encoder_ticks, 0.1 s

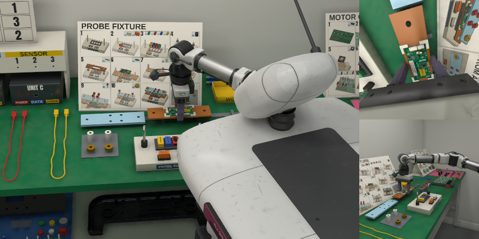R joints 44 100 -91 74 -80 92 -45, 848 -64 40, 0 0 -100, 97 -26 0, 57. Torso joints 505. Camera -642 568 1205, 74 -32 -60, -37 -93 3
2544,3185,1012,2892,1138,3091,1541,57,505

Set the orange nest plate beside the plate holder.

2545,3179,1008,2896,1134,3084,1543,50,505
